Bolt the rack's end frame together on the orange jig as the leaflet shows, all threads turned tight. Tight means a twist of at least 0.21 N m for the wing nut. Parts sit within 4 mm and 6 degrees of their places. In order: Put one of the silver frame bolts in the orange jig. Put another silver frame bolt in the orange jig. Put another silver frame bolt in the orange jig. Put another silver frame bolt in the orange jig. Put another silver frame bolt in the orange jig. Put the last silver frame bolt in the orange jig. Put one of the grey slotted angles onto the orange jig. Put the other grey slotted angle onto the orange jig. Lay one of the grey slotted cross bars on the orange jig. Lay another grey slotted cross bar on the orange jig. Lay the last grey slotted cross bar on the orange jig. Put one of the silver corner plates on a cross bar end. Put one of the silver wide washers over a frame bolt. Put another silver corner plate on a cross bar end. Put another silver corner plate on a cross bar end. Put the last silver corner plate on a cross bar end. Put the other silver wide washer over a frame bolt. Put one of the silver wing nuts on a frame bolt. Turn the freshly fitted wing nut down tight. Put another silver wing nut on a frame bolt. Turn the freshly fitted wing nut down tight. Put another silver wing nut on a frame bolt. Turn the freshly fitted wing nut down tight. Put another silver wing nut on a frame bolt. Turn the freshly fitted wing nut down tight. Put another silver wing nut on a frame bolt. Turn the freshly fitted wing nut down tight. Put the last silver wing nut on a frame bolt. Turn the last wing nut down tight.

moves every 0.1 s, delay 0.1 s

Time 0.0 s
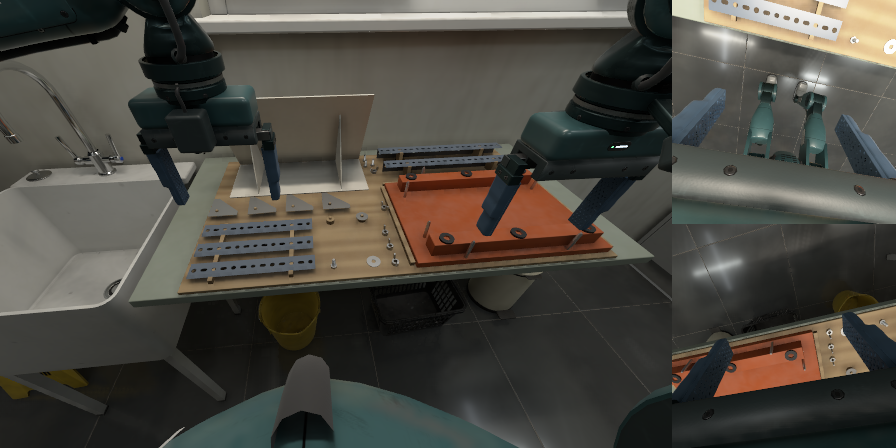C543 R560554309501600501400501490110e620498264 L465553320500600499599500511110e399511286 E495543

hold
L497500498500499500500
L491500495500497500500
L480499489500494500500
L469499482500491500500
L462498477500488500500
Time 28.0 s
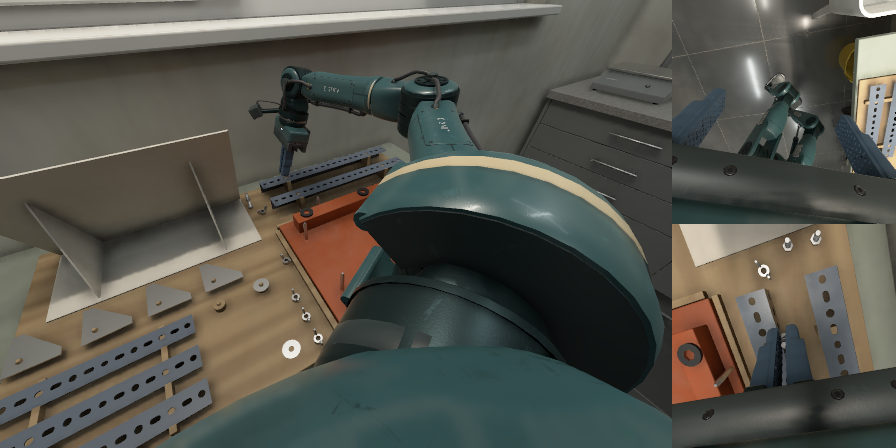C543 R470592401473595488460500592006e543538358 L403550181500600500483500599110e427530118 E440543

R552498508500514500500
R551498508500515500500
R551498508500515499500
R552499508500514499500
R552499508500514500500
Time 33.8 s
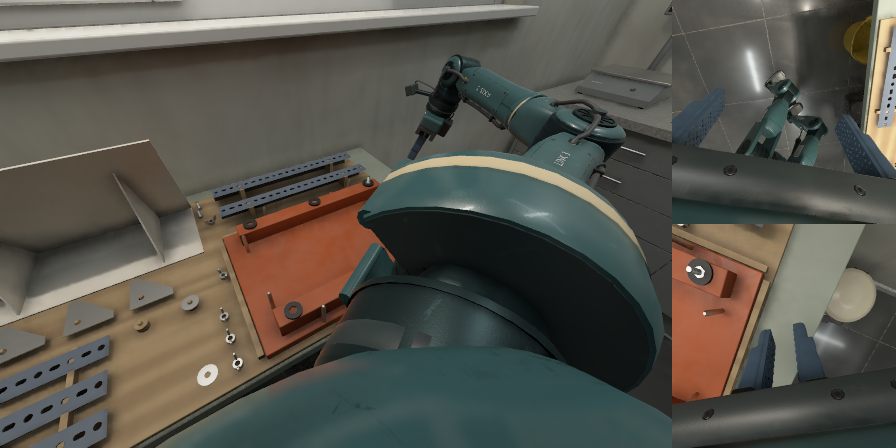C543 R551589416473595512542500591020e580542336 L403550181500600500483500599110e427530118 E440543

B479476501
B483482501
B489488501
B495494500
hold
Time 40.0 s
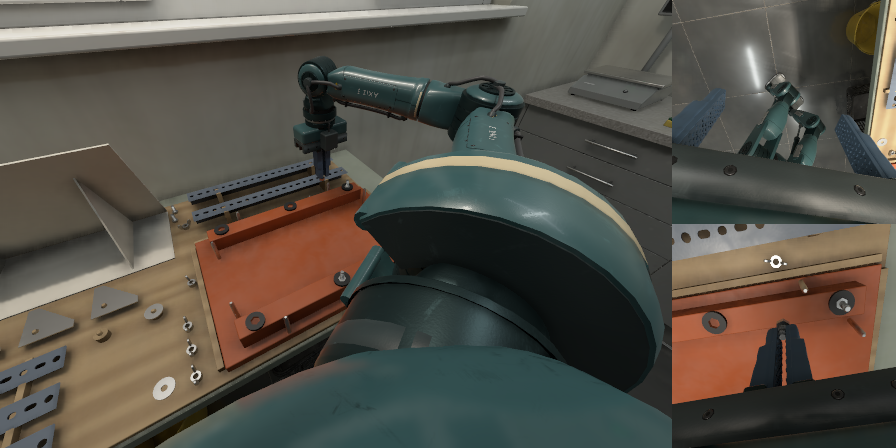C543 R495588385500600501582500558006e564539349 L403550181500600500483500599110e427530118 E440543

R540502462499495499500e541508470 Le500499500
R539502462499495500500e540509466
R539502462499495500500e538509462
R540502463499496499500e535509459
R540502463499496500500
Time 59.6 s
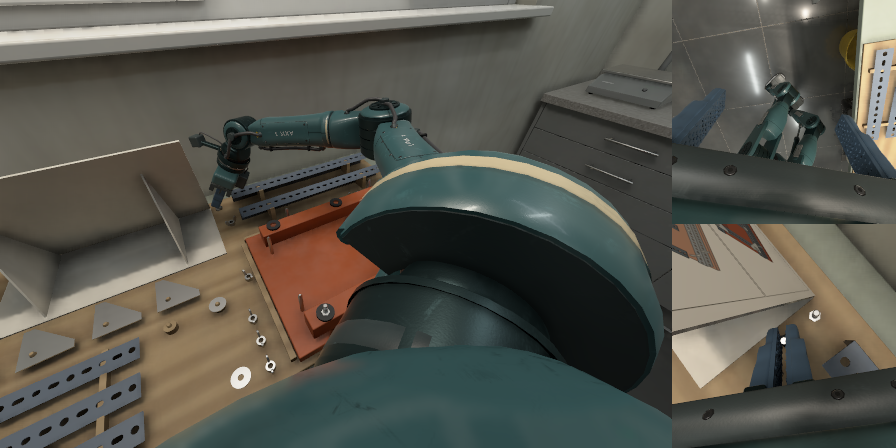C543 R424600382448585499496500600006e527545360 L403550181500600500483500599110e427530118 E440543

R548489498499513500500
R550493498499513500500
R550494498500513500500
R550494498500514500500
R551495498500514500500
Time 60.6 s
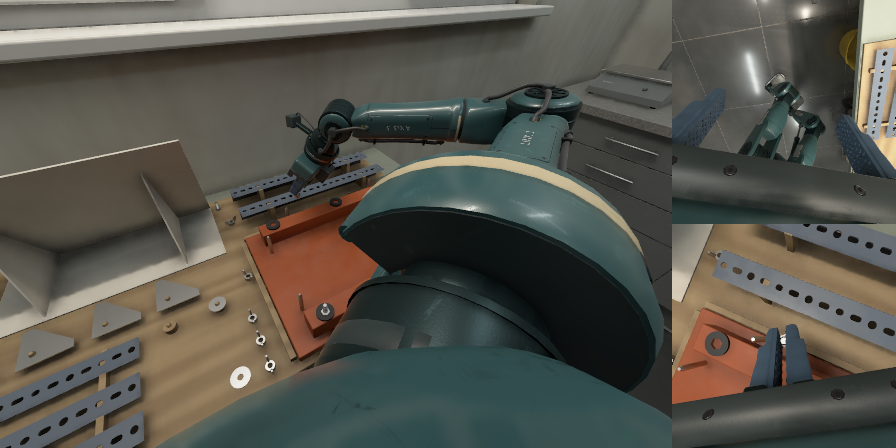C543 R480592381453585524546500589006e577537340 L403550181500600500483500599110e427530118 E440543

R548498498500512499500e531496466
R543500499500511499500e526496468
R530504499500508500500
R516507499500504500500
R506506500
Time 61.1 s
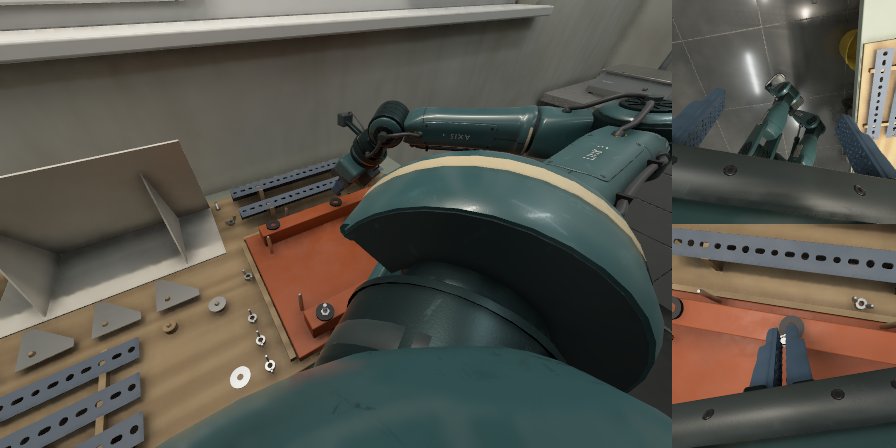C543 R501592380459585533563500578006e589535326 L403550181500600501483499599110e427530118 E440543

hold
hold
hold
R496503503
R492507506500501500500
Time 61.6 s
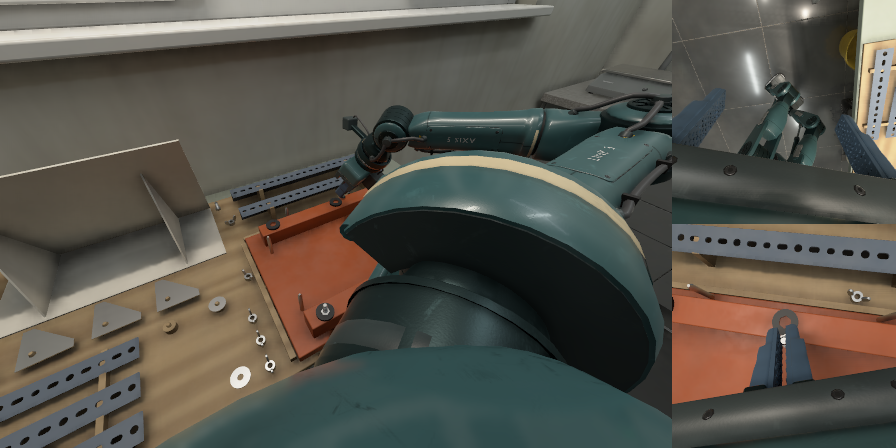C543 R502593380459585533563500578006e589535326 L403550181500600501483499599110e427530118 E440543

R490510508
R491511508
R494510505
R498507501
R500505500
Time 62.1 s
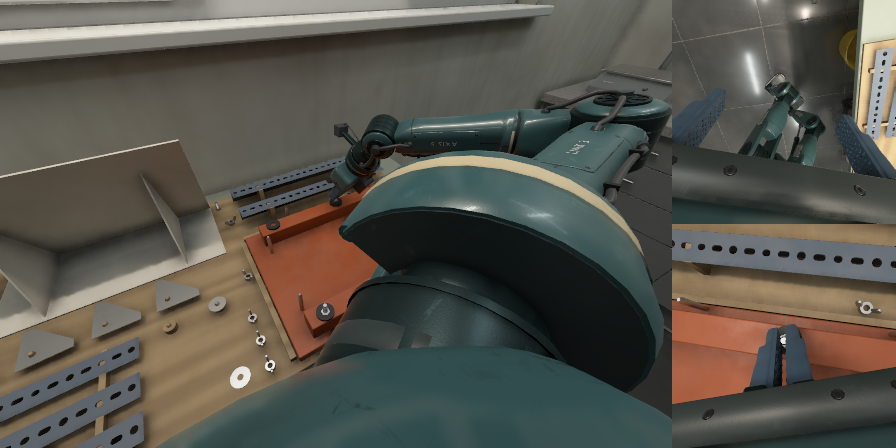C543 R498598383460585534564500577006e585536331 L403550181500600500483500599110e427530118 E440543

R500505500
hold
hold
R500502500499500500514
hold
hold
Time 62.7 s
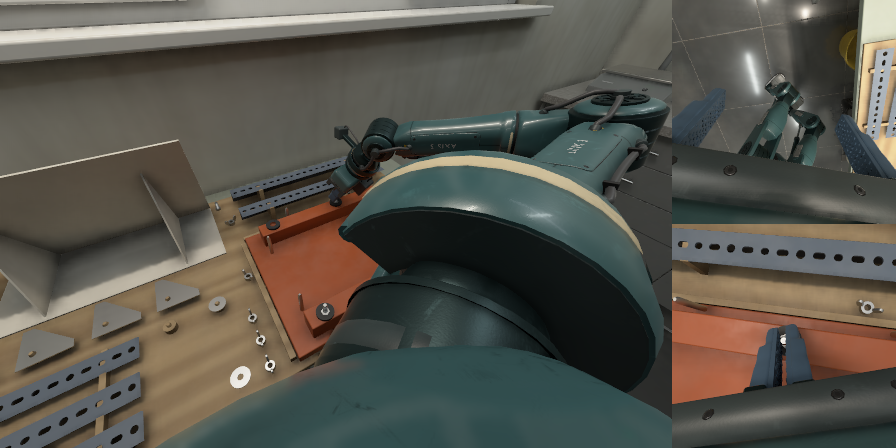C543 R498600383459585533564500577013e585536332 L403550181500600501483499599110e427530118 E440543

hold
hold
hold
R500492500
R500482500
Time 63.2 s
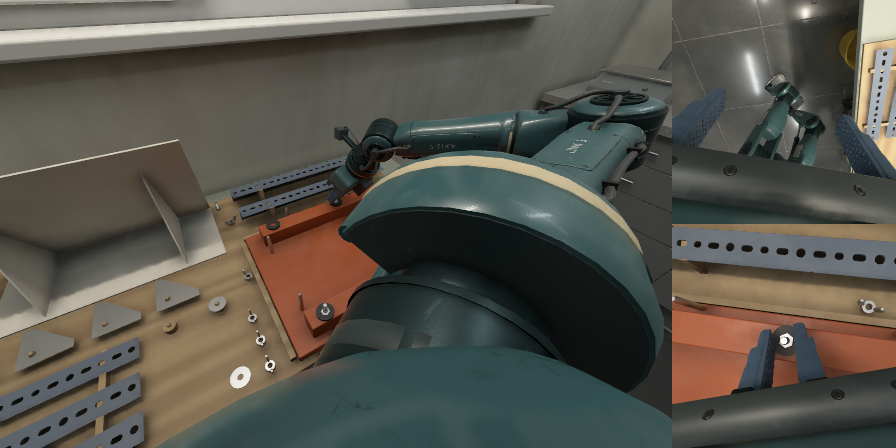C543 R498599383460585533564500577020e585535331 L403550181500600500483500599110e427530118 E440543

R497468500500499500500e503504497
R492459501501497500503
R478465503500491500500
R463478504500485499500
R454492505500482500500
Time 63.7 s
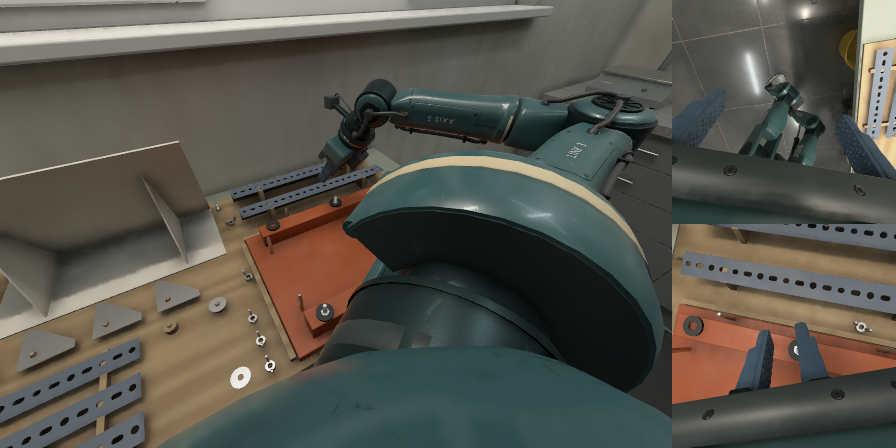C543 R489582384456585528553500585023e580537337 L403551181500600500483500599110e427530118 E440543

R453503505500481500500
R454507505500481500500
R454507505500481500500
R454507505500482501500
R454508504500482501500
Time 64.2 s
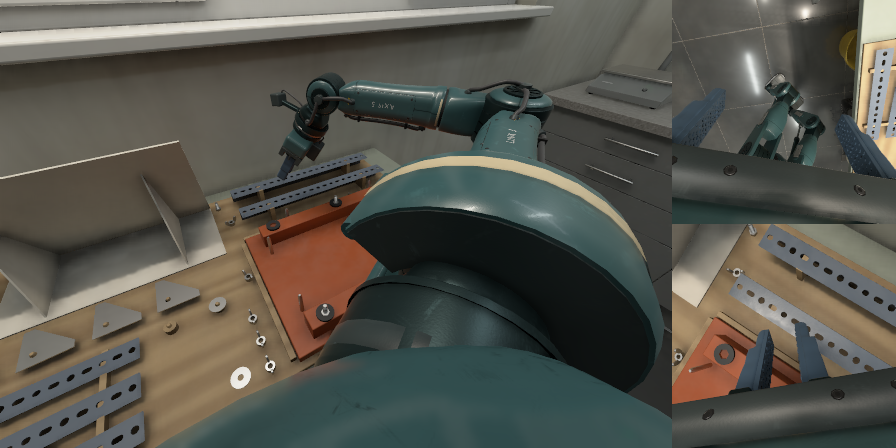C543 R463585386449585510519500598023e560539352 L403551181500600500483500599110e427530118 E440543

R455508504500481500500
R455508504500481500500
R455508505500481500500
R456507505501481500500e448503510
R456507505501482500500
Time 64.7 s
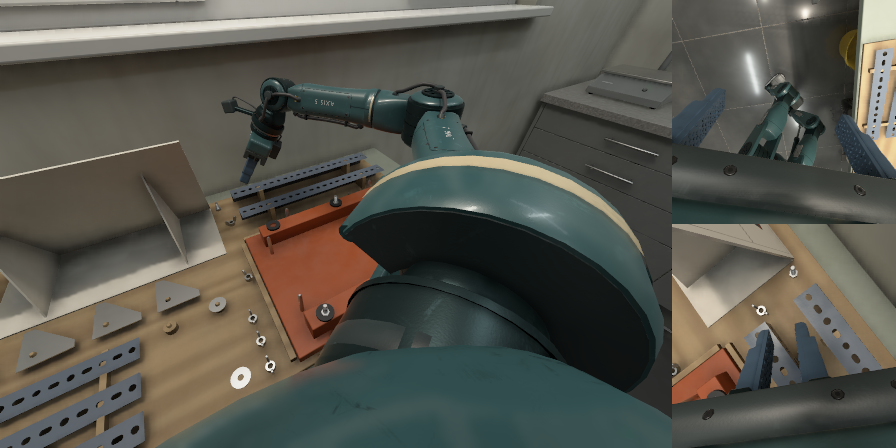C543 R438589388449585490483501598023e532542360 L403551181500600500483500599110e427530118 E440543

R456507505501482500500
R459510505500483500500
R463510505500484501500
R473512503500489501500
R484513502501493500500
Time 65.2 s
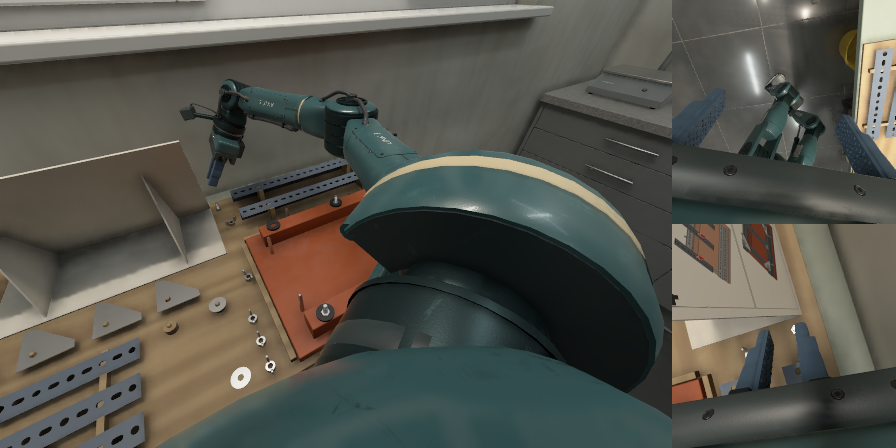C543 R417593390453585475454501589023e500545356 L403551181500600500483500599110e427530118 E440543

R493509502
hold
hold
hold
hold
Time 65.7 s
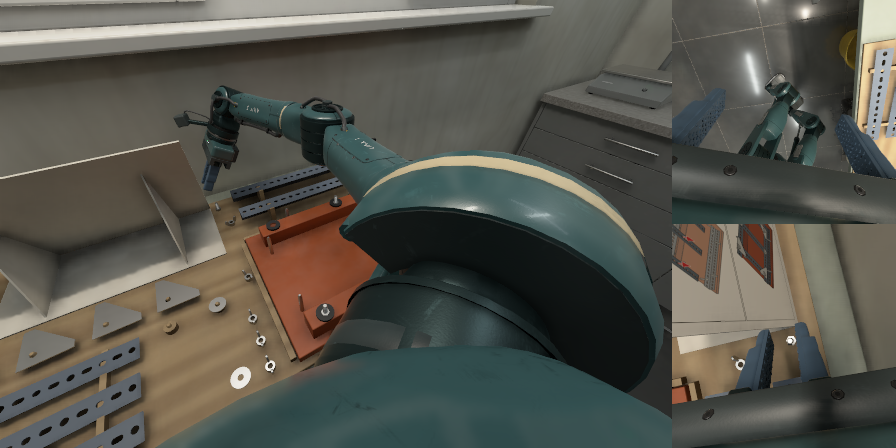C543 R415596391454585475452500587023e496546354 L403551181500600500483500599110e427530118 E440543

hold
R501499501
hold
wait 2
R500505500
R500511500
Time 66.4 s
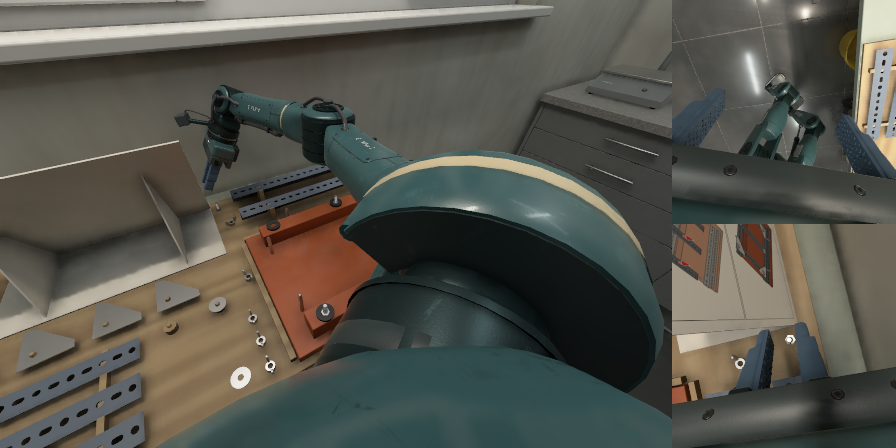C543 R415596391454585475452500588023e496547354 L403551181500600501483500599110e427530118 E440543

R500520500
R500527500
R500528499
R500524499
R501517500
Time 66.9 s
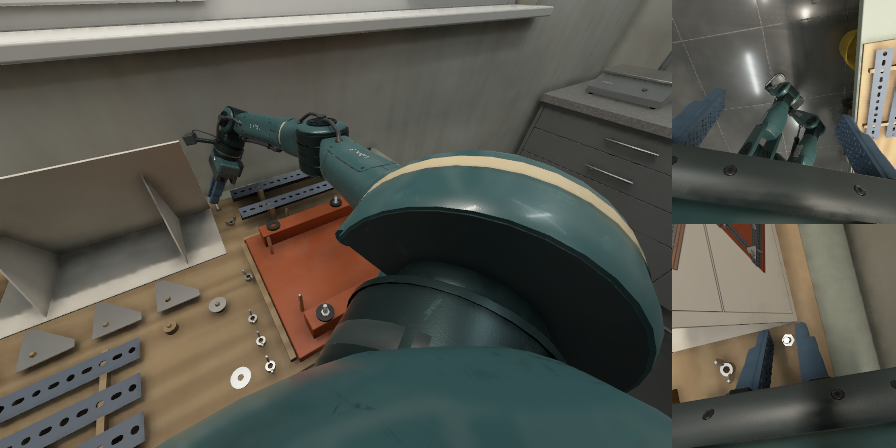C543 R415609391454585475452500587023e493552352 L403551181500600500483500599110e427530118 E440543

R500512500
hold
R500502500
hold
R501500500500500500477
hold
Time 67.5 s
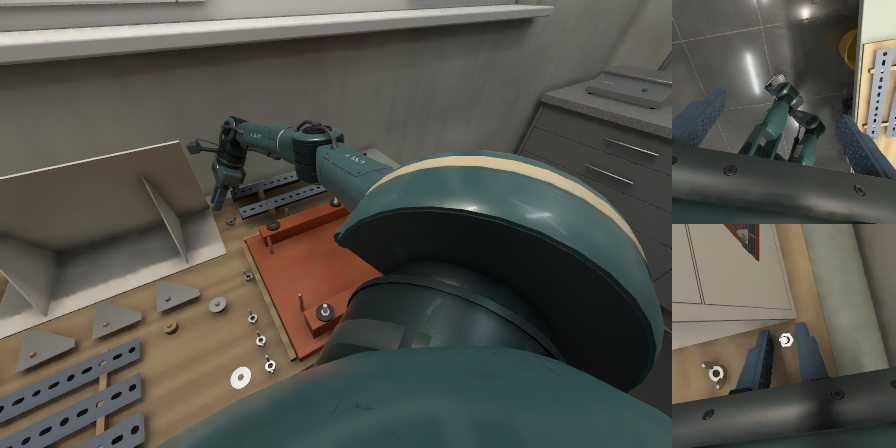C543 R415612391454585475452500588023e493554352 L403551181500600500483500599110e427530118 E440543

R500500500
hold
hold
hold
hold
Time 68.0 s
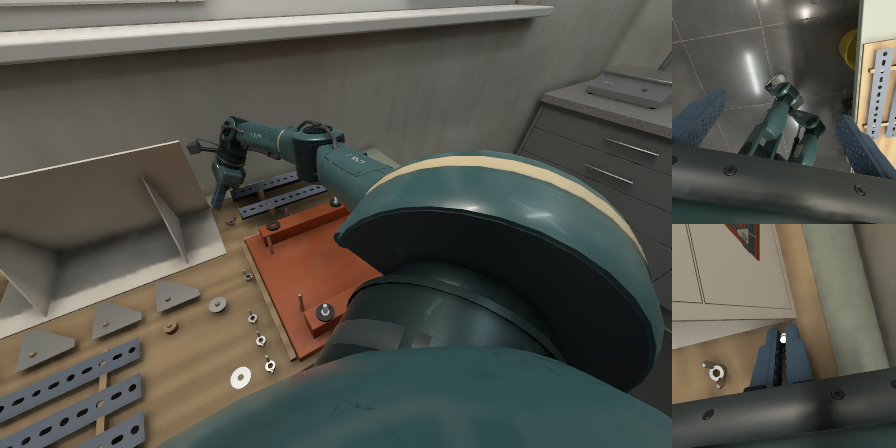C543 R415612391454585475452500588006e493554352 L403551181500600500483500599110e427530118 E440543

hold
R502493499
R505485497499499500500
R515478493500498500500
R525475487500497500500
R535475482500496500500
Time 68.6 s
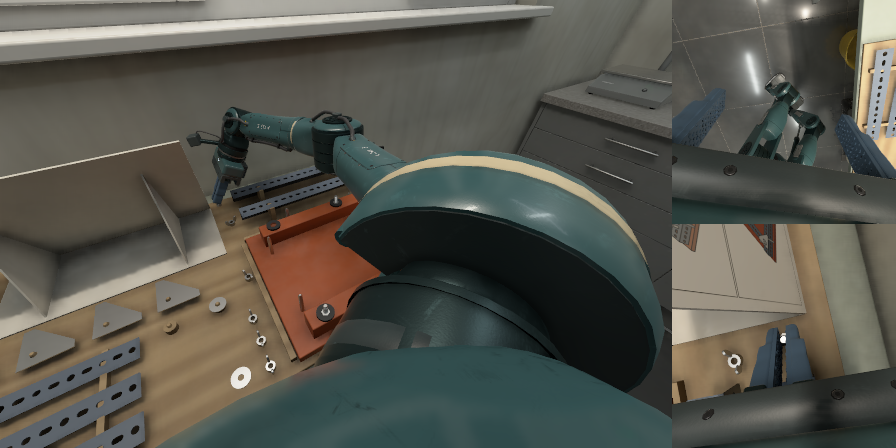C543 R422604388455585474449499586006e506550357 L403551181500600500483500599110e427530118 E440543

R541477478499495500500
R545479476499494500500
R547482475499494500500
R548484474499494500500
R548486474499493500500
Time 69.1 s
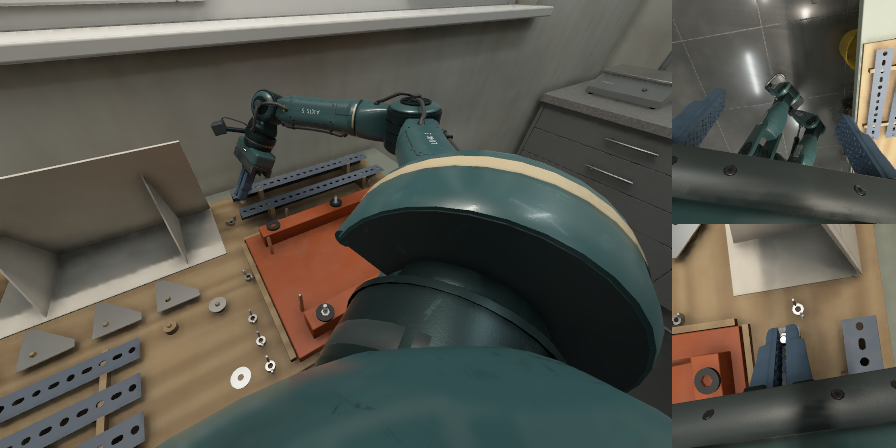C543 R446593375457585470441499581006e537544359 L403551181500600501483500599110e427530118 E440543

R547490475499493500500
R545495476499494500500
R533502482499496499500
R519509490500497499500
R508509496
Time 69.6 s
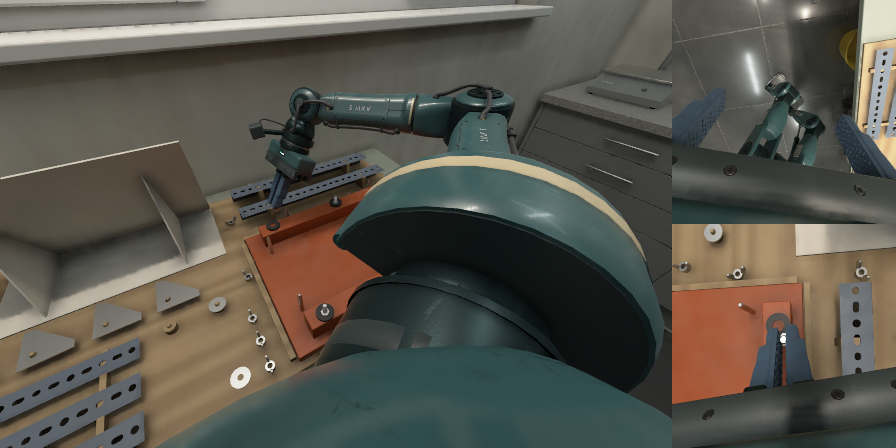C543 R466592364461585466434500575006e556540354 L403551181500600501483499599110e427530118 E440543

hold
R500501500
R500500500
R500500500
R497502498
R493505494
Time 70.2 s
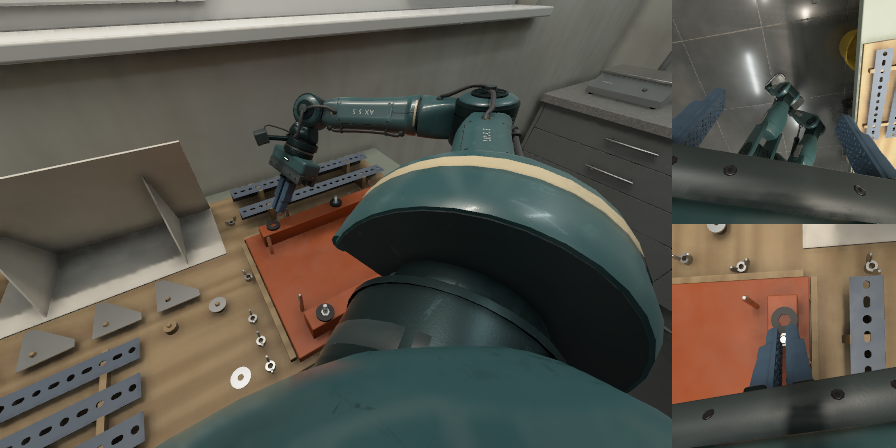C543 R466594364461585466434500575006e556540354 L403551181500600500483500599110e427530118 E440543

R491508492
R490511491
R493511493
R498508497
R500505500
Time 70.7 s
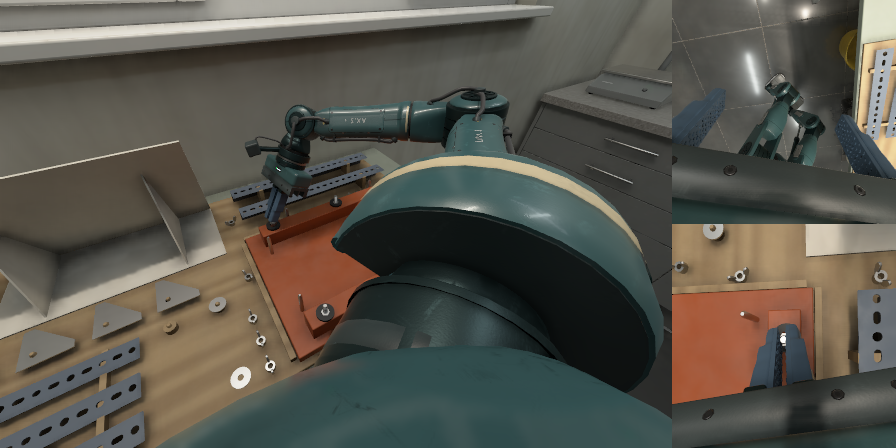C543 R462598360461586466434500575006e554542355 L403551181500600500483500599110e427530118 E440543

R500504500
R500503500
hold
hold
R500502500500500500514
hold
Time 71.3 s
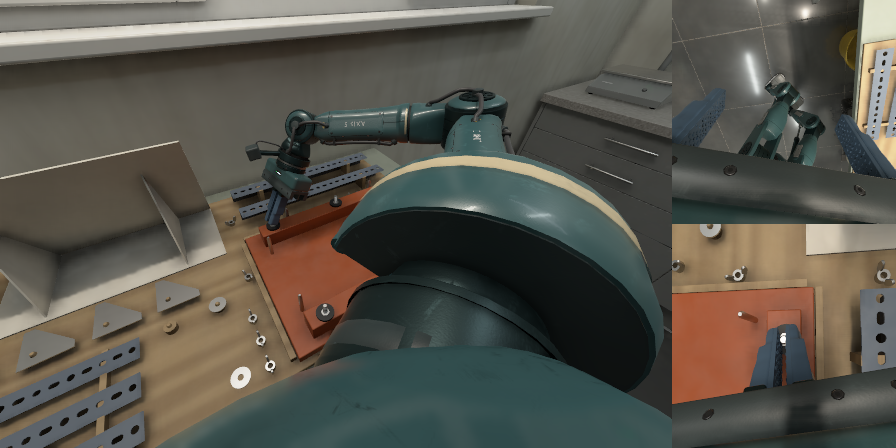C543 R462599360461585466434500575006e554542355 L403551181500600501483499599110e427530118 E440543

hold
hold
R500500500
hold
hold
R500494500
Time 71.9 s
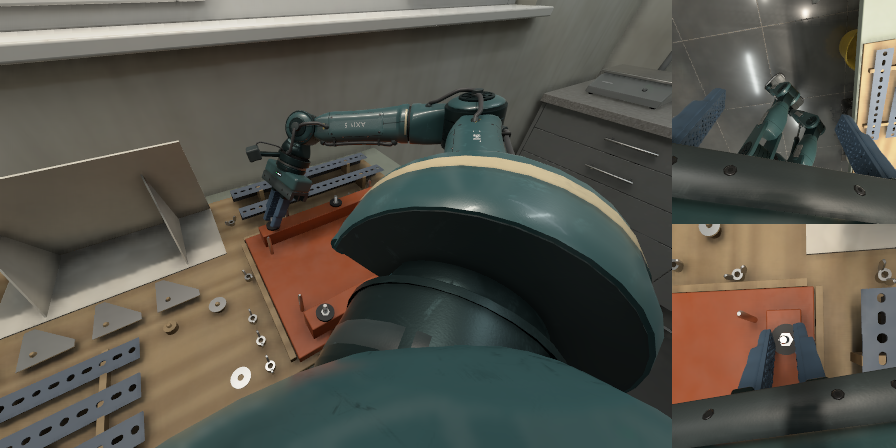C543 R462600360461585466434500575020e554542355 L403551181500600500483500599110e427530118 E440543

R500486500
R500473501
R500464505500501499529
R503466518502502497500
R506475532505503494500
